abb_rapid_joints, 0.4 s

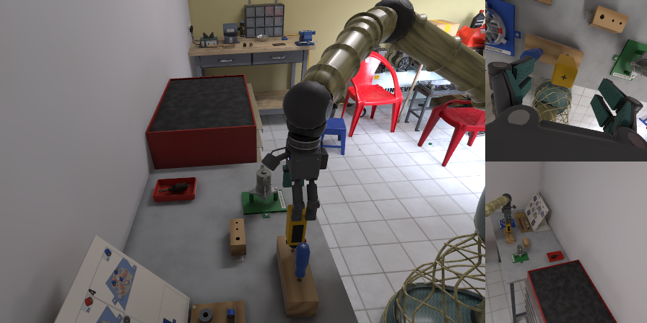R joints 121 3 69 81 -56 -79 54, 724 214 253, 0 0 -100, 26 -97 0, 100. Torso joints 574. Camera 729 699 695, 20 -79 -57, -98 -22 -4
MoveAbsJ [120.9,3.3,69.1,81.3,-55.7,-78.5,53.8], vmax, fine, tool0;
g_MoveTo 100.3;
Set_torso [574.3];

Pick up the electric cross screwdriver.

MoveAbsJ [116.9,2.5,66.4,83.8,-59.7,-73.6,55.7], vmax, fine, tool0;
g_MoveTo 70.3;
